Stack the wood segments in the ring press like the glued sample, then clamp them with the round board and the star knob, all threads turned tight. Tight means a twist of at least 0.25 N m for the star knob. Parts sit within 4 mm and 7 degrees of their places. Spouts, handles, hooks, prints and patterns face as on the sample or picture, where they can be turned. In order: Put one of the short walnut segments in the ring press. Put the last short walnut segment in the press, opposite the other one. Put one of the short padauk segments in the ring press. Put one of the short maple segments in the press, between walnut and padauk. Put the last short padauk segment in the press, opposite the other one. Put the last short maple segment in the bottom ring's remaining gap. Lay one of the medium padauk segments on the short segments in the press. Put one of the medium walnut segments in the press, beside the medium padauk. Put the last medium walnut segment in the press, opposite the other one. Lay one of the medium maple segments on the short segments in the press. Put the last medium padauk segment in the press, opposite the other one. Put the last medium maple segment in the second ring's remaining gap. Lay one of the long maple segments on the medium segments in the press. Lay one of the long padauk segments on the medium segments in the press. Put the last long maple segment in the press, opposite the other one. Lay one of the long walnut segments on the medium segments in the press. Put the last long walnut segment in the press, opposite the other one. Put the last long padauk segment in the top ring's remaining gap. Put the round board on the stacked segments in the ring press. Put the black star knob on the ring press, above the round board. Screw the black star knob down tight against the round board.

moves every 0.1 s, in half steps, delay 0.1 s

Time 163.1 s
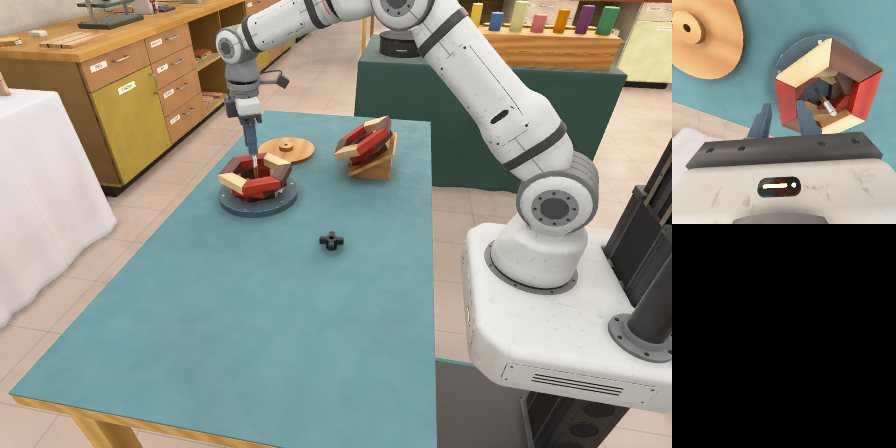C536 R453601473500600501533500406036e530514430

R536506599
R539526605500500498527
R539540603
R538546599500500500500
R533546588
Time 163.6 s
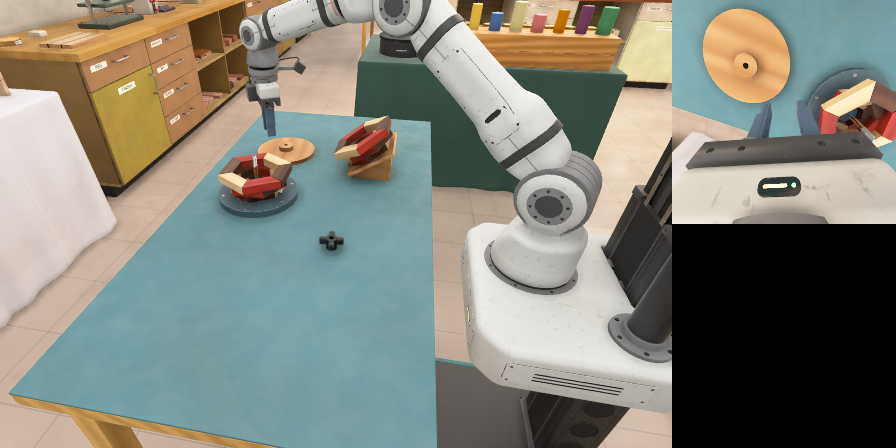C536 R462602498501600500533500406037e532521442

R528544572
R518534549
R512522529
R505510514
hold
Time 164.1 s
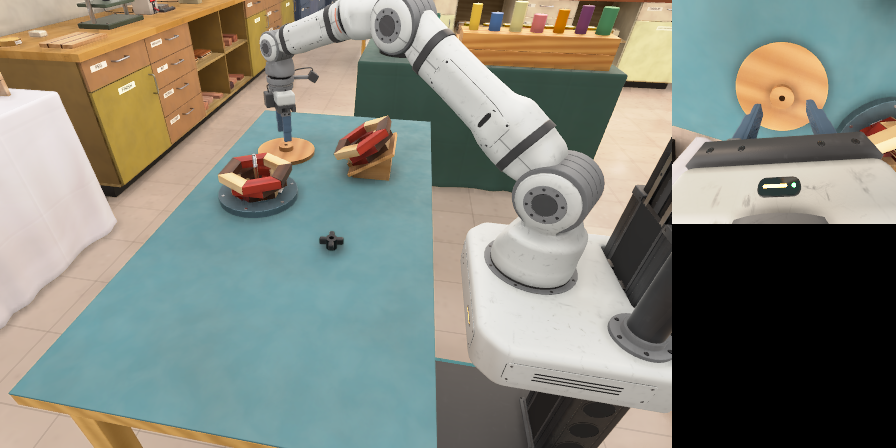C536 R468612514501600500533499406063e533529452

hold
hold
hold
R500512498
R500526500
R500536500
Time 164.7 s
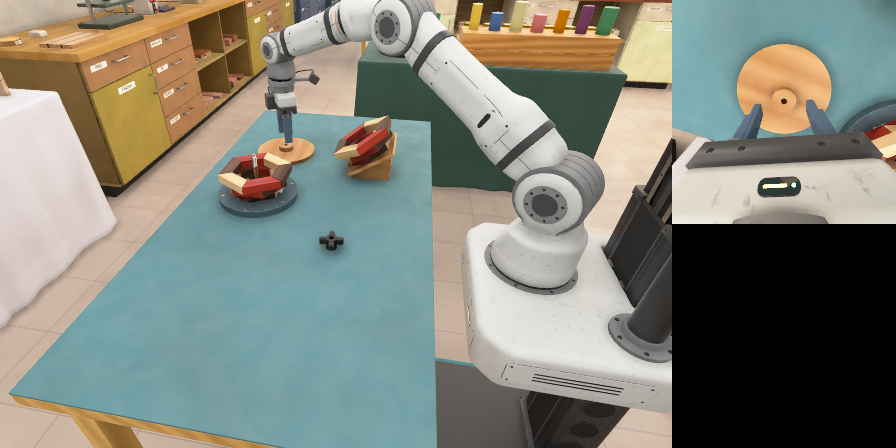C536 R468614514501600500533500406063e533530452

R500536500
R500528500
R500518500
R502508500
hold
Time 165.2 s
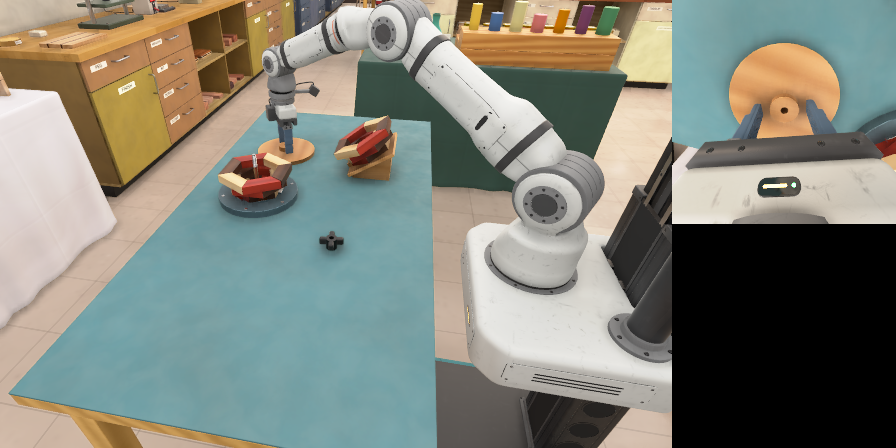C536 R468622515501600500533500406063e531532454

R500500500
R500500500500500500460
R500500500500500500460
R500498500500500500460
R500498500500500500460
R500500500500500500460
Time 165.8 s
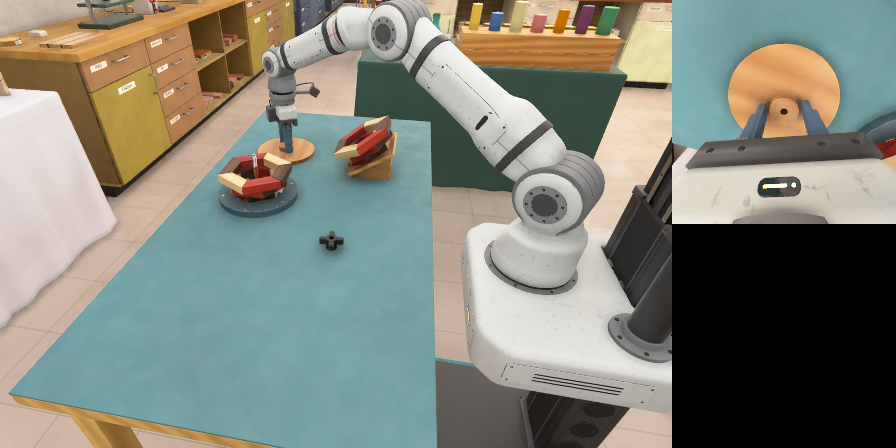C536 R468622515501600500533500406045e531532454

R500500500500500500462
hold
hold
R500486500
R500470498
R500440494
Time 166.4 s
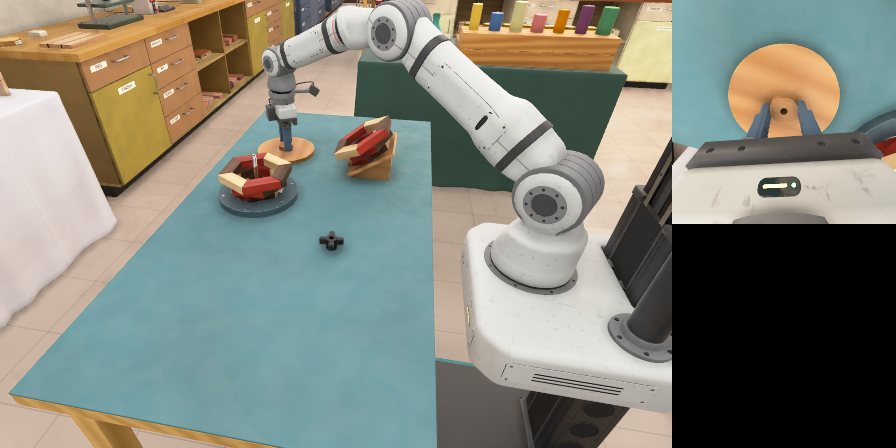C536 R468620515501600500533500406038e531532454

R499416484
R493404466
R490406447
R486418429
R485432417
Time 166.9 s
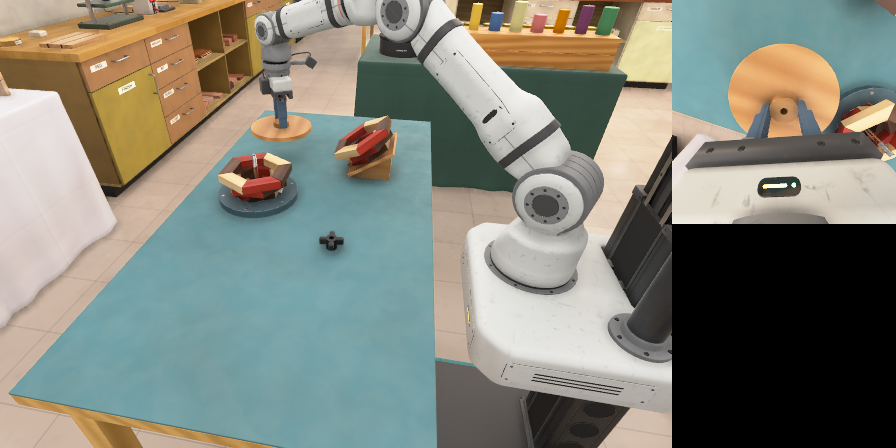C536 R466599506501600500533500406038e534523447

R482446407
R480458401
R479470395
R479480393
R479490393
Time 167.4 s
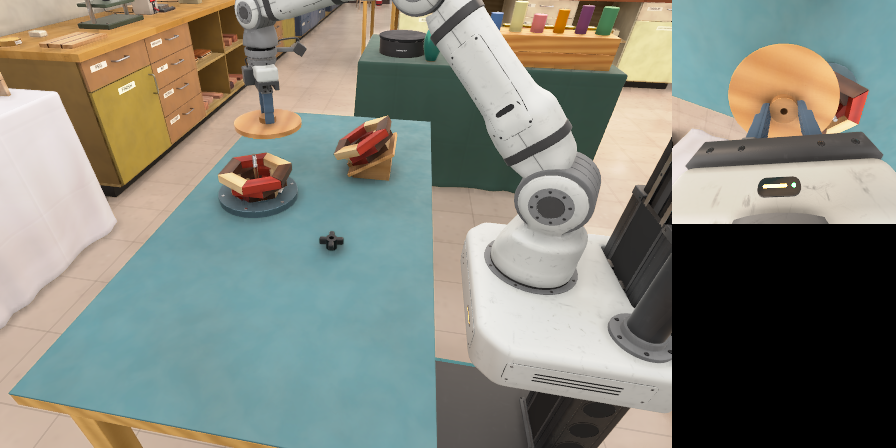C536 R461588478501600501533500406038e537508430

R482500397
R483512409
R486520429
R492522456
R496520478
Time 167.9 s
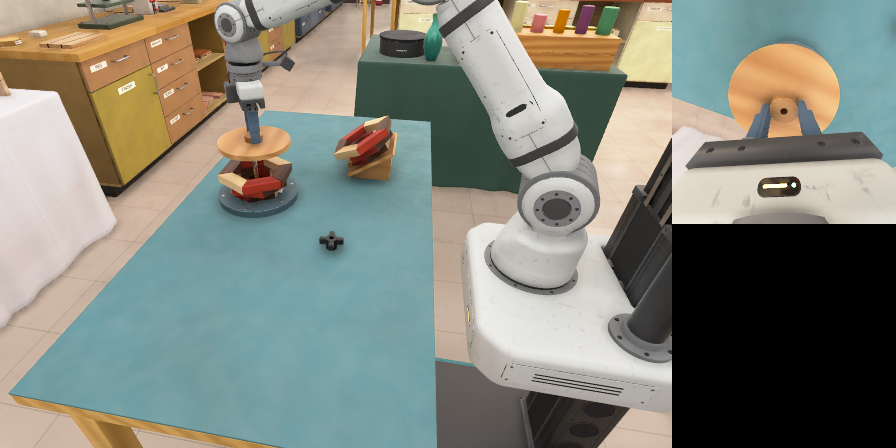C536 R457590458501600501533500406038e538505421

R499510492
hold
hold
hold
R500504500
R500508500
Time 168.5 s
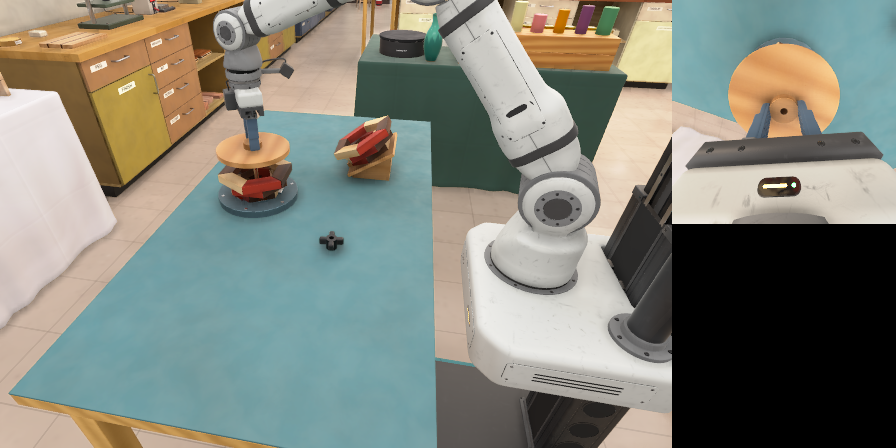C536 R457592457501600500533500406038e537505420

R500510500
R500508500
R500508500
R500508500
hold
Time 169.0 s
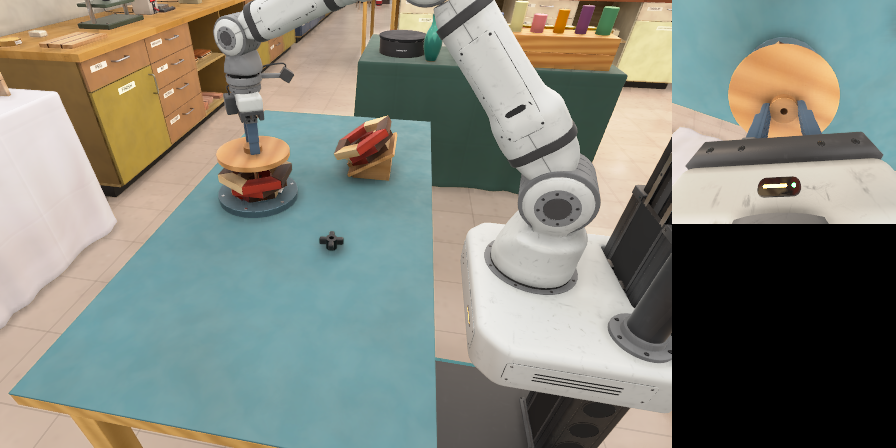C536 R457595457501600500533500406038e537505420

hold
hold
hold
R500514500
R500528500
R502528500
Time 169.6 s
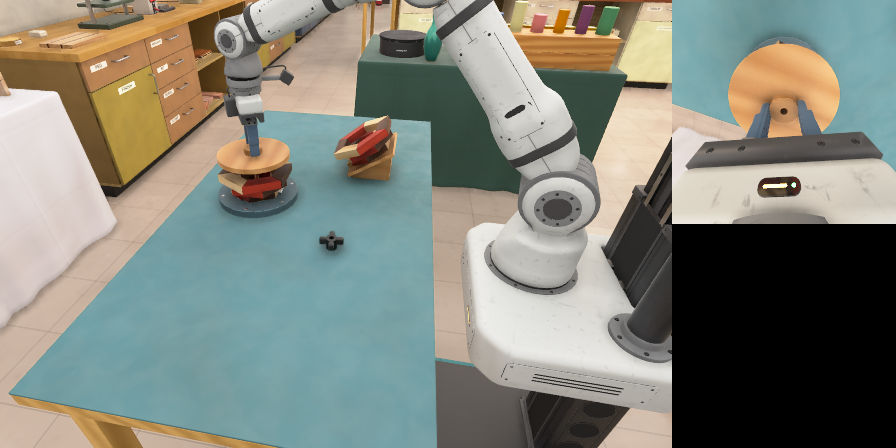C536 R457597457501600500533500406038e536506420

R502518500
R502512500
R500512500
R500510500
R500508500
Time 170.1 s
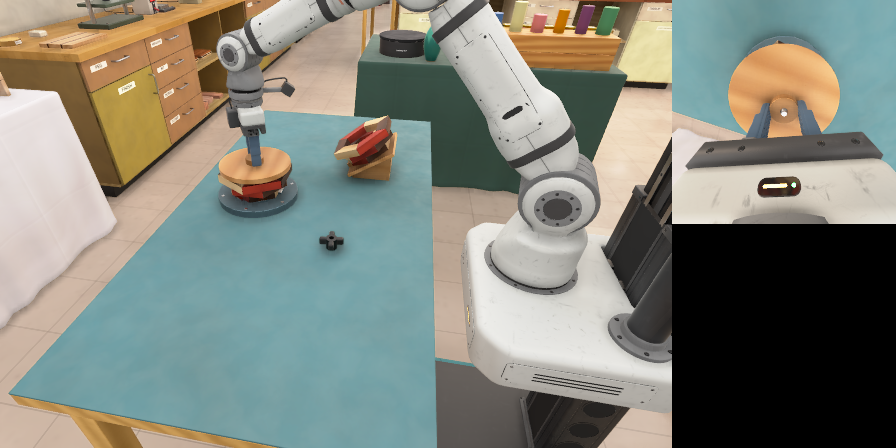C536 R457602457501600500533500406038e535507421

hold
hold
hold
R500500500500500500515
hold
hold
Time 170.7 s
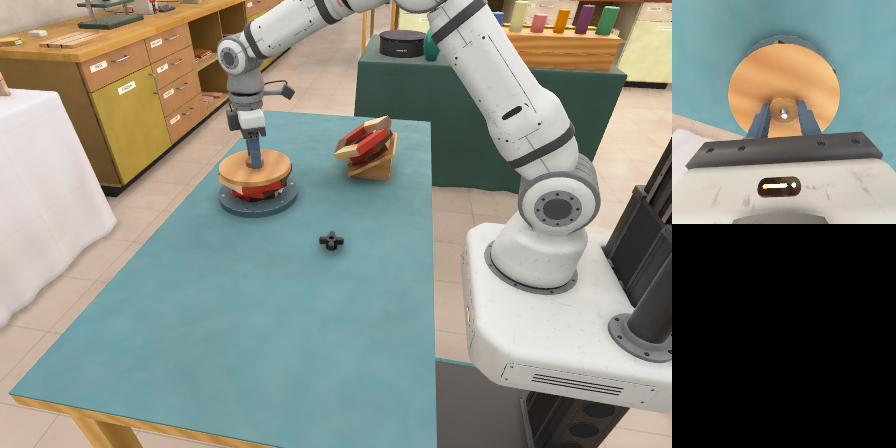C536 R457603457501600500533500406041e534507421

hold
hold
hold
R502492500
R502478500
R505460494500494500500
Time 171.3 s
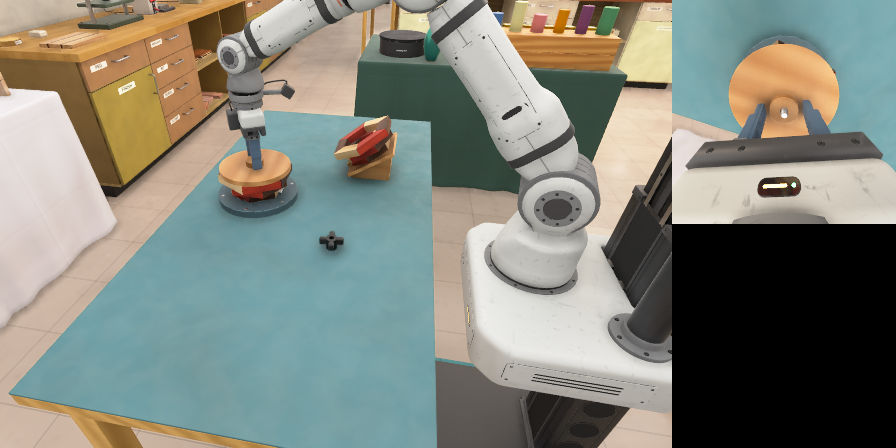C536 R457602457501600500533500406053e534507421

R513446485500482500500
R528450470500464500500
R542468452500446500500
R553490439500432500500
R557506435500426500500
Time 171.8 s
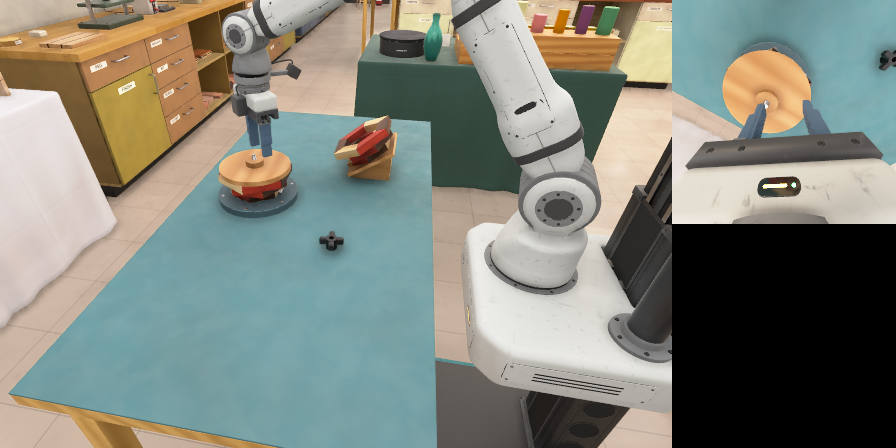C536 R464592449501600500560500420053e542500416

R559516435500426500500
R557522435500424498500
R557528433500424498500
R559532433498424498500
R559534435498424500503
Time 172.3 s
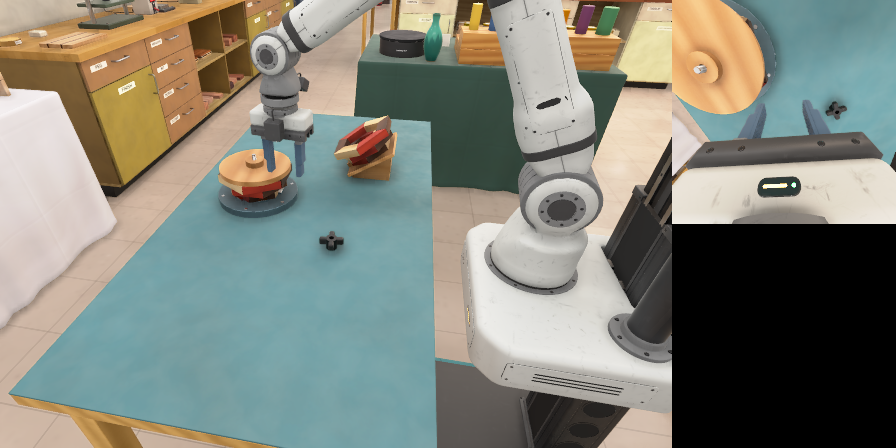C536 R479598432501600501597500476053e554492408

R559536435500424500500
R557540435500424500500
R557542435500426498500
R553540441500432498500
R546536448500440500500
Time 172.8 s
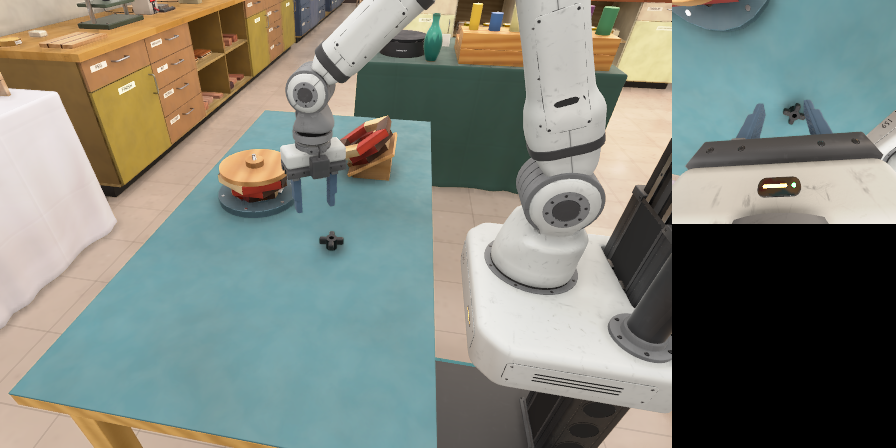C536 R494608416501600501591499542056e562488401

R535530461498454500500
R522522474498472500500
R511512487500486500500
R504504496500494500500
hold
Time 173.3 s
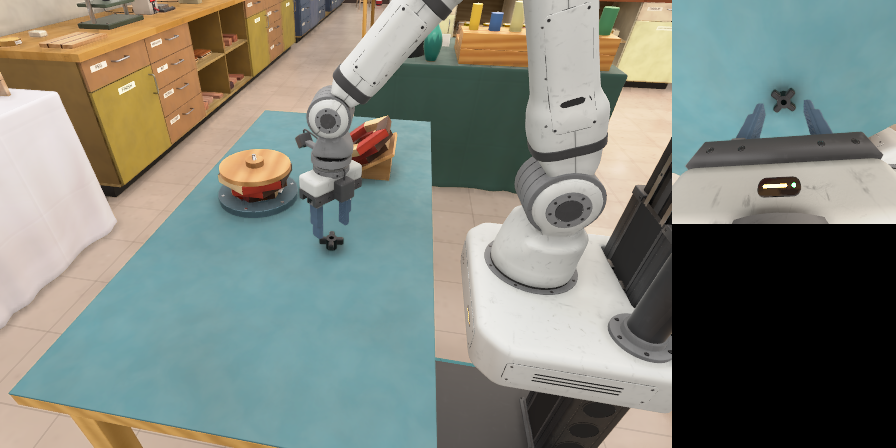C536 R501614408500600501574499567056e564487398

R500500500
hold
R500508500
R500520500
R500532500
R500536500
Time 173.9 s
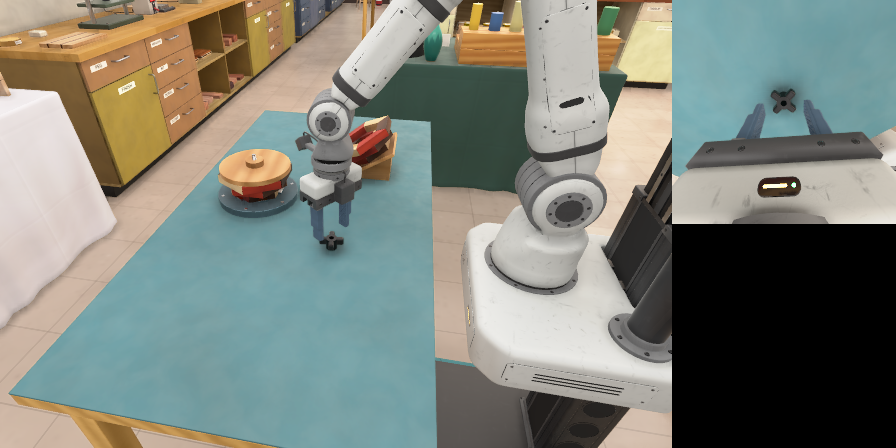C536 R501616408500600500574500567056e563488399

R500532500
R500524500
R500514500
hold
hold
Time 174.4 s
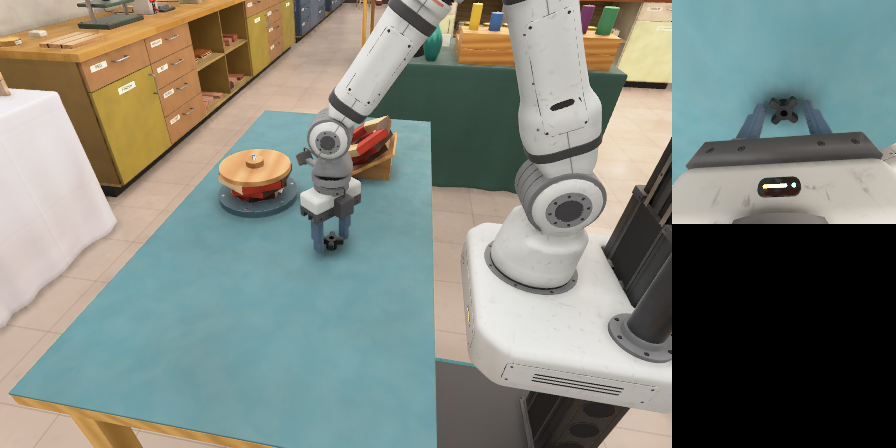C536 R501623408500600500574500567056e557490399

R500498500500500500460
R500498500500500500460
R500500500500500500460
hold
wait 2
R502498500500500500460
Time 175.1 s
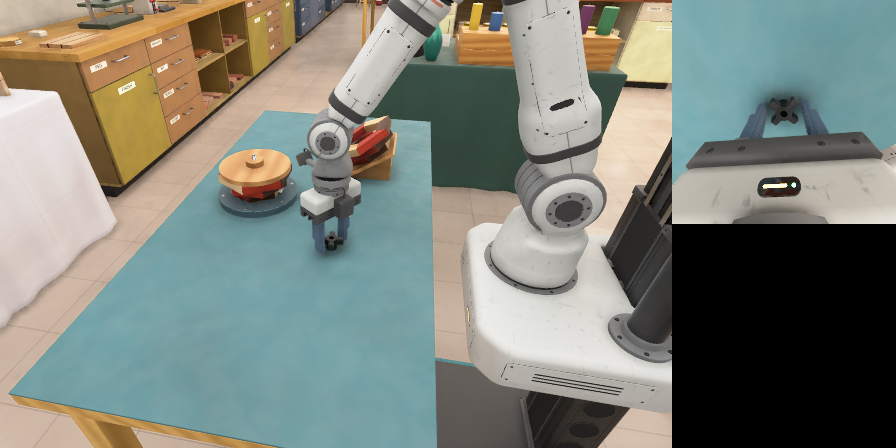C536 R501623408500600500574500567045e557490400

R500500500500500500460
R500500500
hold
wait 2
R500486500
R498470502500496500500
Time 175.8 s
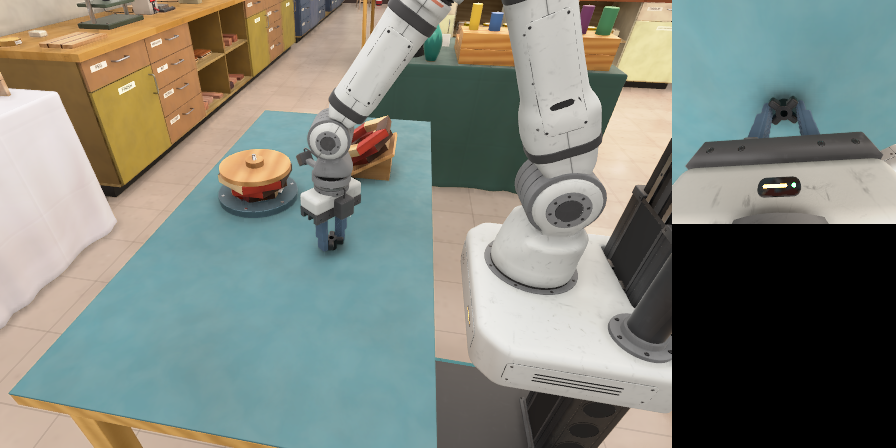C536 R501623408500600500574500567034e557490399

R493458509500482500500
R484454519500464500500
R474456528500446500500
R469460535500432500500
R467466537500426500500
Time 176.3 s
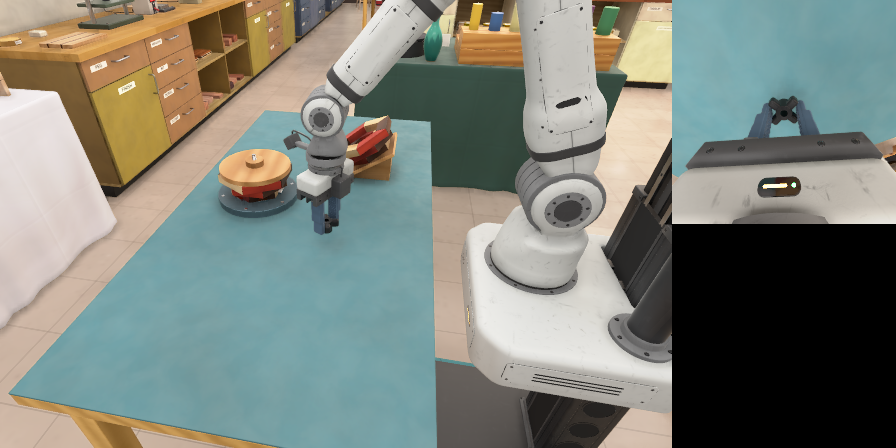C536 R497613411500600500556500583034e562488400

R467470539502426500500
R467472539502426500500
R467472539500426500500
R467474539500424500500
R467476539500424500500
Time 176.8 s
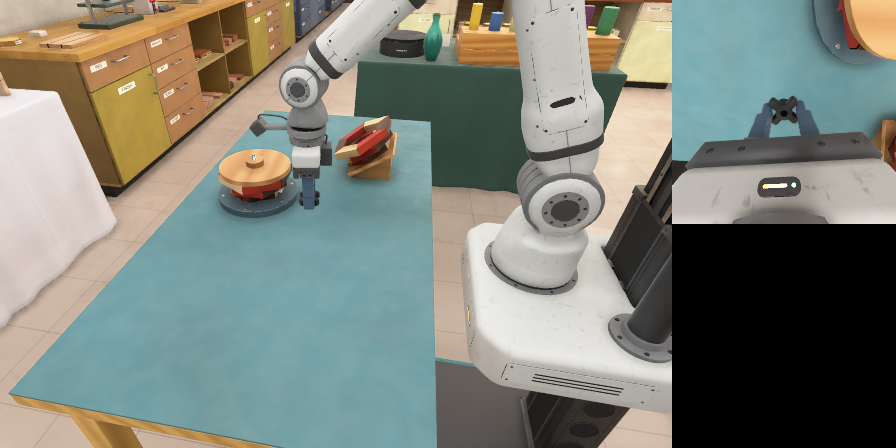C536 R489605421501600500493500600034e560489403

R467478537500426500500
R465478537500426500500
R465480539500426500500
R467480539500424502500
R467482537500424502500
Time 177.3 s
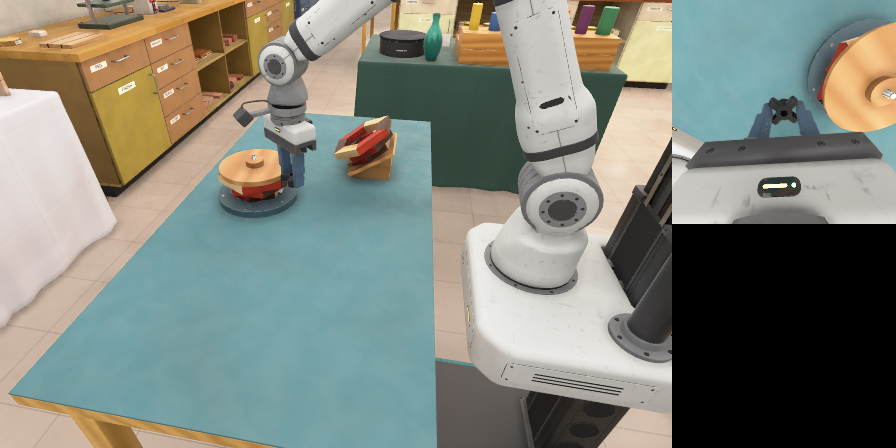C536 R480599431501600500433501574034e555492407

R467482537502426500500
R467482537502426500500
R467484539500426500500
R469484539500426500500
R467486539500424500500
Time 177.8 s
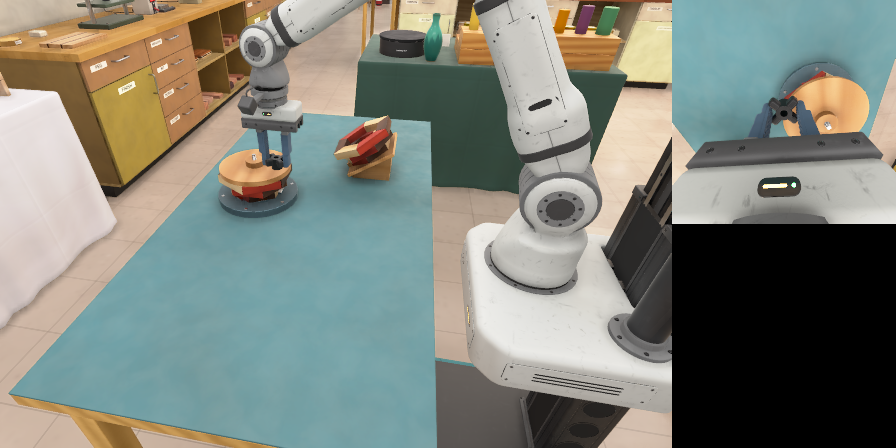C536 R471595441501600500401501516034e549495411

R467488537500424502500
R467490537500426502500
R467492537500426500500
R467494537500428500500
R473500532500438500500
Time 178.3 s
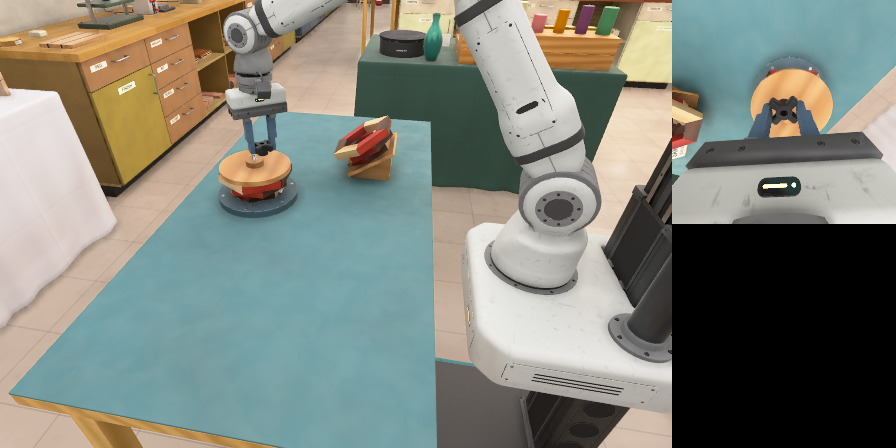C536 R462592451501600500413501451034e542500416

R478506526500450500500
R485510517500464500500
R491512511500478500500
R496508504
R500502500500498502500
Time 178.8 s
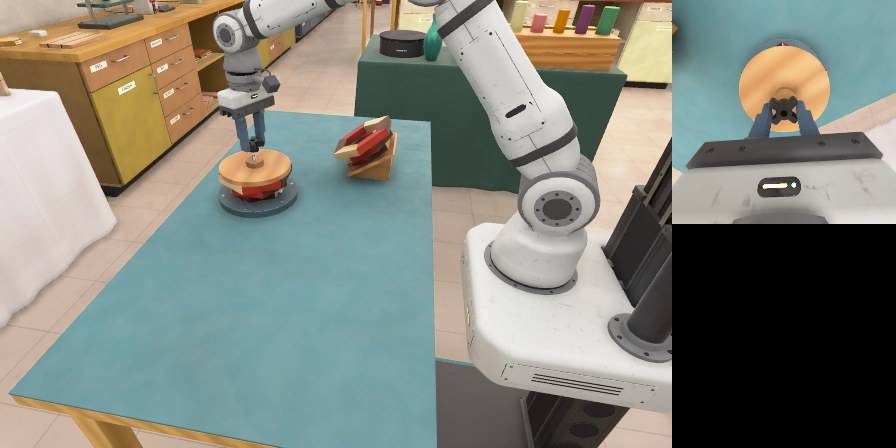C536 R457594457502600500439501420034e537505420

hold
hold
R498504500
R498508500
R500510500
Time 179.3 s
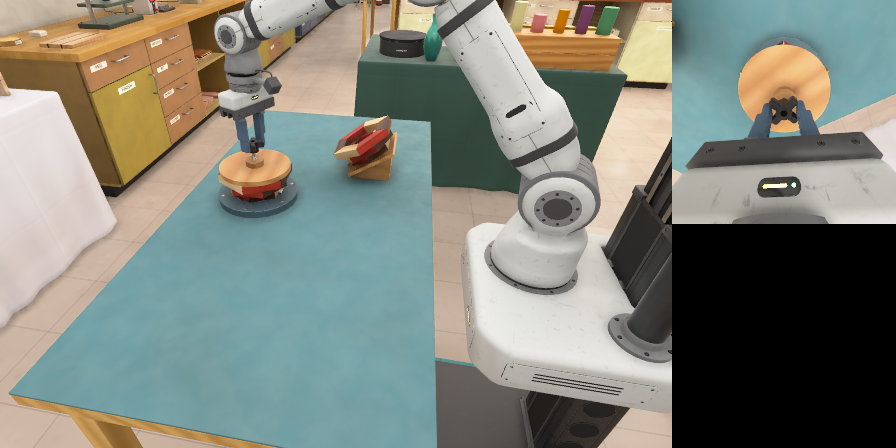C536 R457594457501600500440500420034e537505420

R500510500
R500514500
R500516500
R502512500
hold
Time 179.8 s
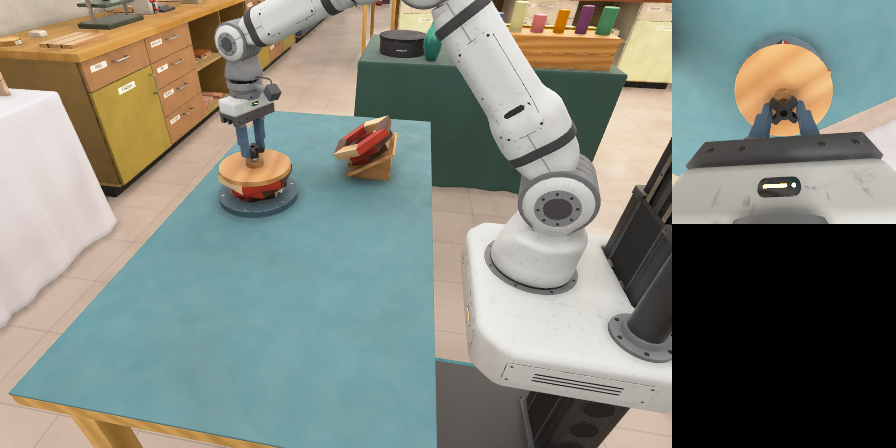C536 R457597457501600500440500420034e536506420

hold
R500508500500546498500
R500506500500594498500
R500506500500616500500
R500506500500618498500
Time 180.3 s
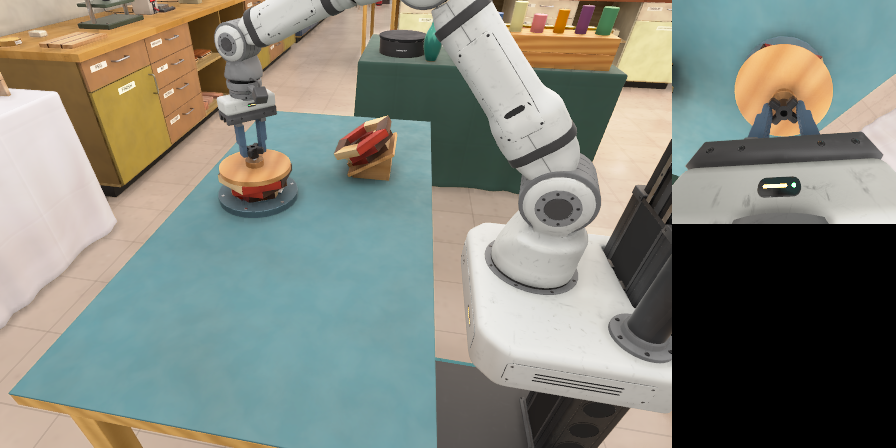C536 R457597457501600500413501451034e536506421

R500506500500618498500
R500506500502620498500
R500506500500620498500
R500506500500620498500
R500504500500618498500
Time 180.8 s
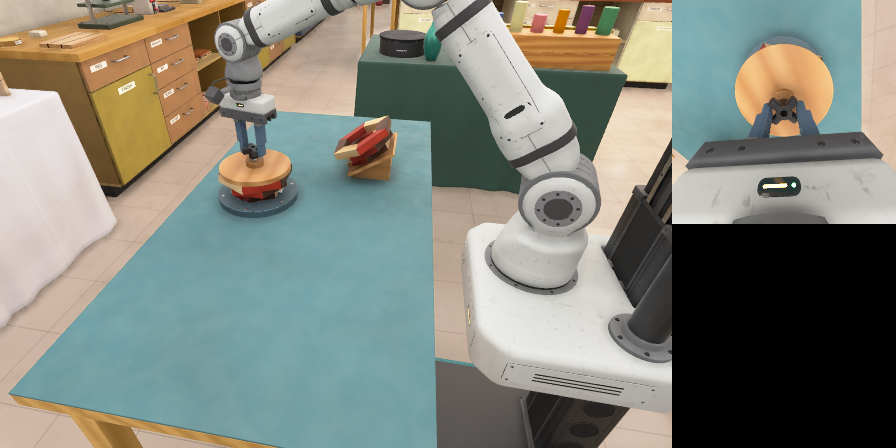C536 R457597457501600500414501551034e536506420

R500504500500618498500
R500504500500618498500
R500504500500620498500
R500504500500620498500
R500504500500620498500
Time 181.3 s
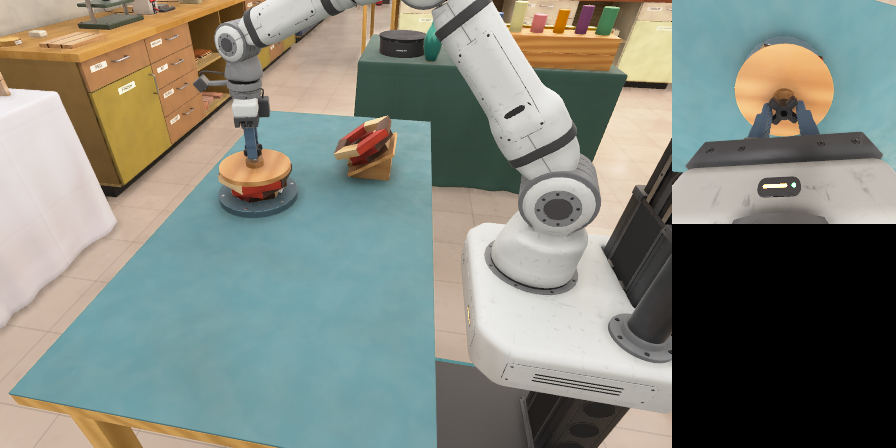C536 R457597457501600500502500600034e536506420

R500504500500618498500
R500502500500618498500
R500502500500620498500
R500502500500620500500
R500502500500618500500
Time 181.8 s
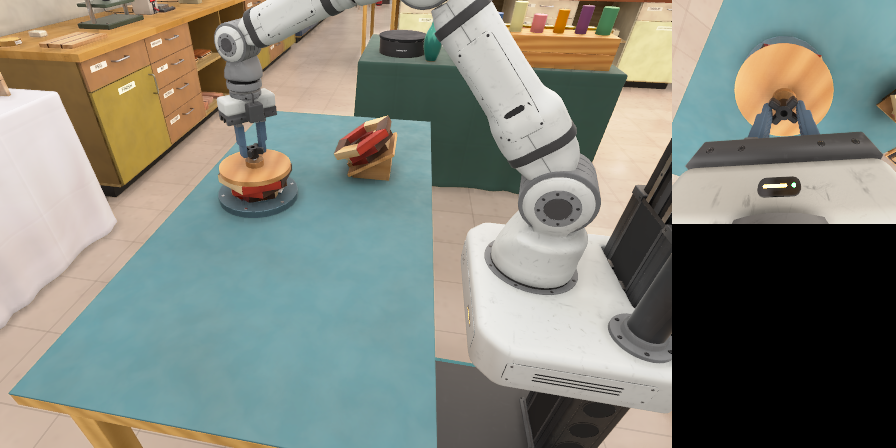C536 R457597457501600500588499548034e536506420

R500502500500618498500
R500502500500618500500
R500502500500618500500
R500500500500618498500
R500500500500618500500
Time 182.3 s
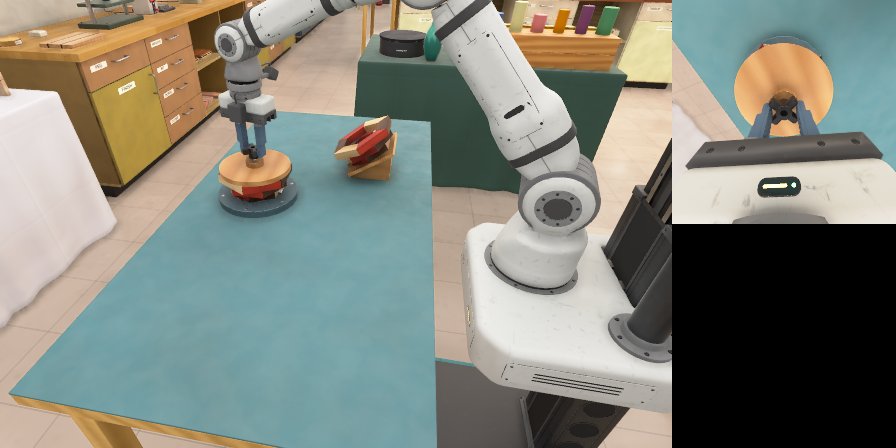C536 R457598457501600500585499447034e536506420

R500500500500618500500
R500500500500618500500
R500500500500616500500
R500500500500610498524
R500500500500572500500
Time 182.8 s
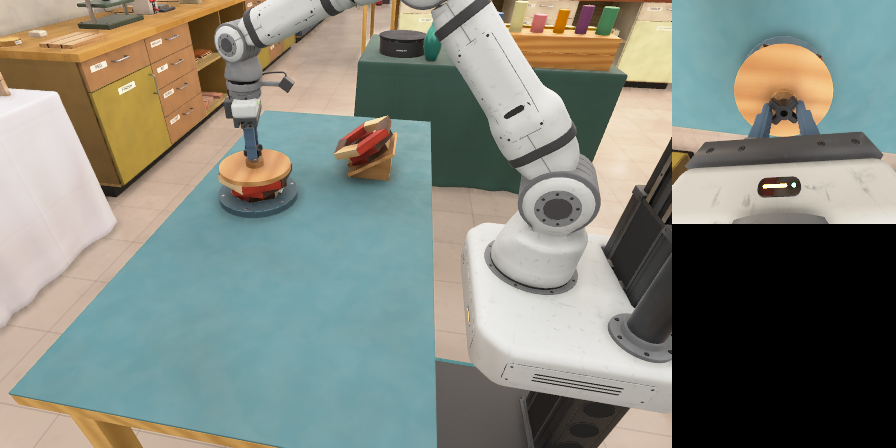C536 R457598457501600500497500400034e536506420

R500500500500528500500
hold
hold
hold
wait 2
R499500492
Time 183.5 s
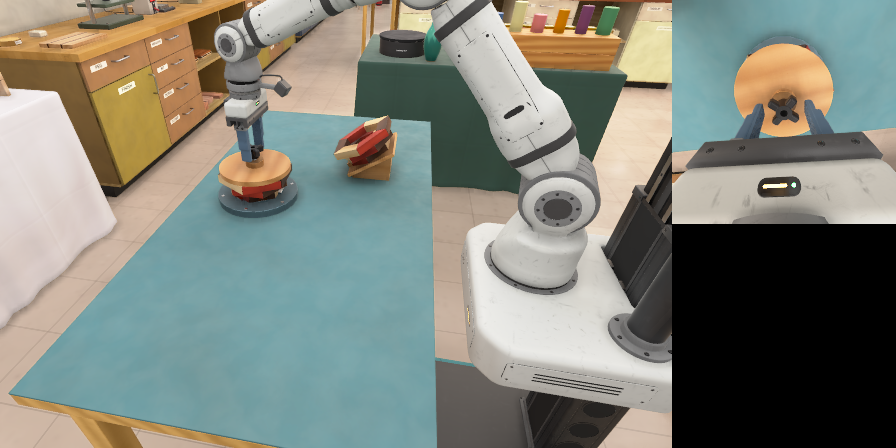C536 R457598457501600500476500403058e536506420

R501500482500496500500
R522498472500472500500
R543498466500444500500
R547498458500430500500
R528498454500428500500
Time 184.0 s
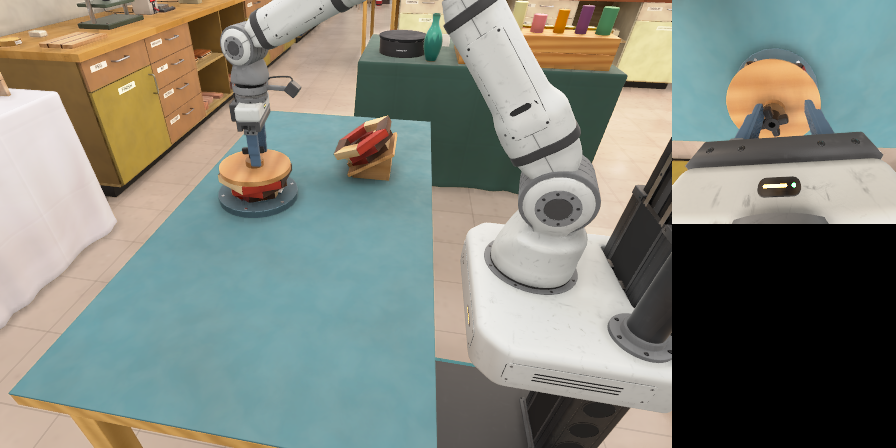C536 R463598450501600500508500400059e541501416

R505500457498428498500
R486500471498426500500
R473502494500426500500
R467500517500428500500
R473500540500428500500
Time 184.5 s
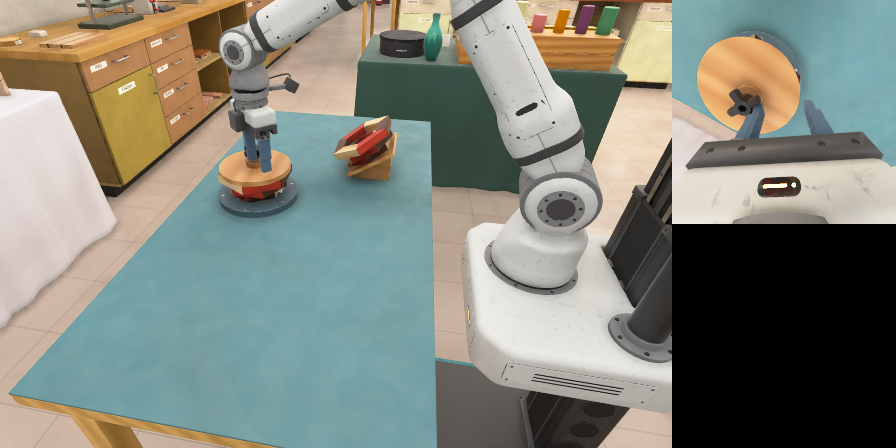C536 R461598444501600500562500422058e541501414

R485500559498428500500
R506500568500426500500
R524500568500426500500
R541500559500428502500
R550500542500428500500
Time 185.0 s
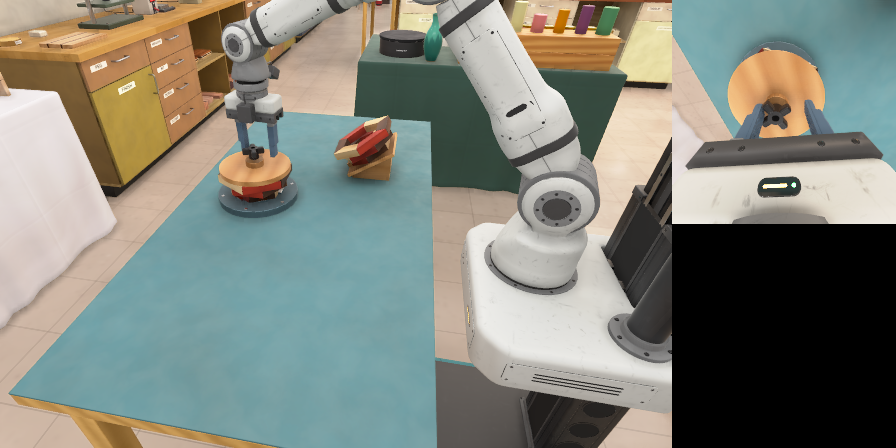C536 R461598459501600500597499476058e538504420

R549500516500428500500
R544498496500428500500
R524498480500428500500
R502500470500426498500
R473502470500426498500
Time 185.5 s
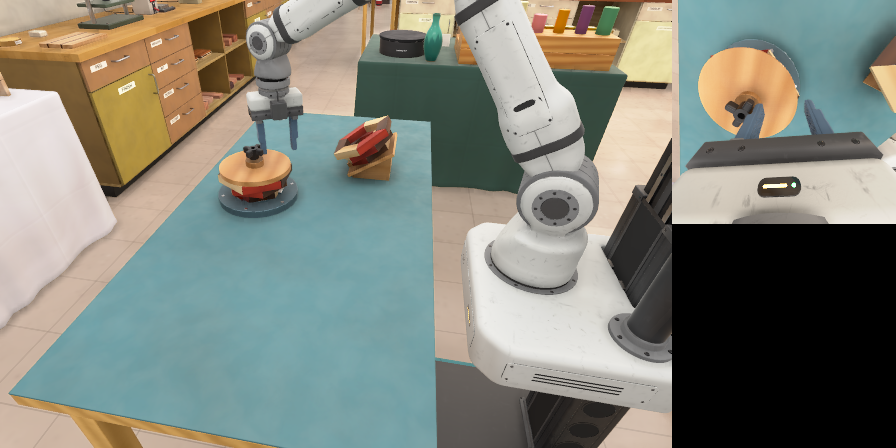C536 R471598460501600500592499539058e545500421

R454500480500426500500
R440500499500428500500
R433500515500428500500
R437502535498428500500
R450502550498428502500
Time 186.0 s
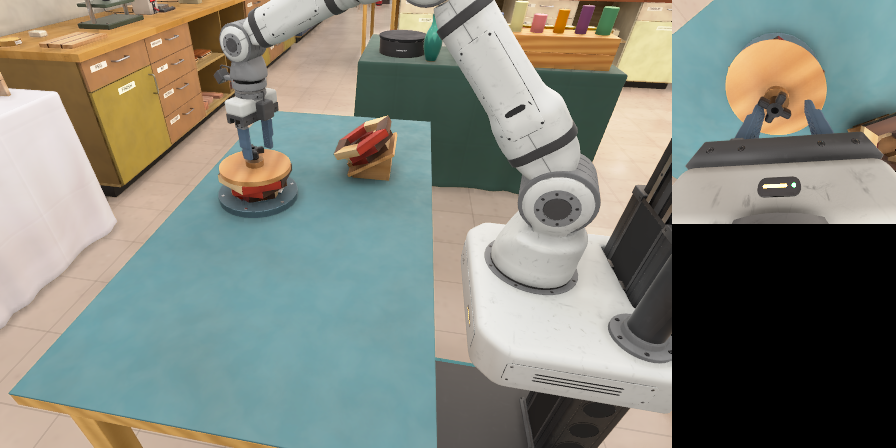C536 R458598459502600500548499587058e537505421

R472502554500428502500
R494500551500428502500
R513500537500428500500
R526500520500426500500
R527500492502426500500
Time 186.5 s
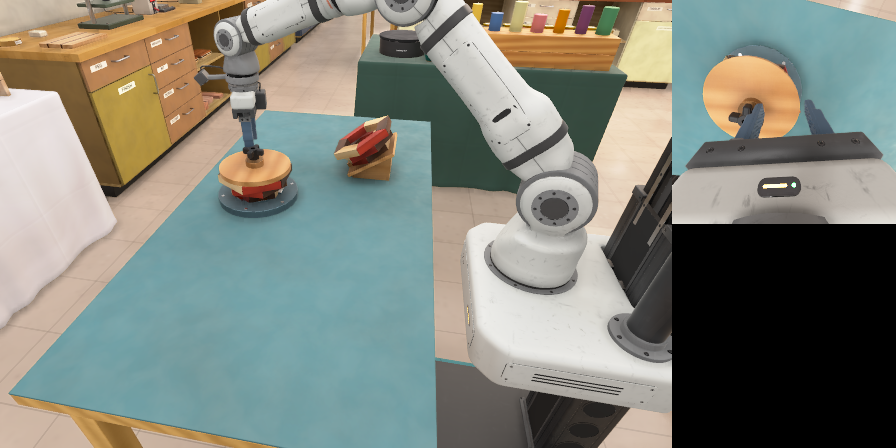C536 R454598471502600499486501599058e531513428

R524498470500428500500
R510498449500428500500
R495500436500426500500
R473500434500426500500
R453500444498428500500
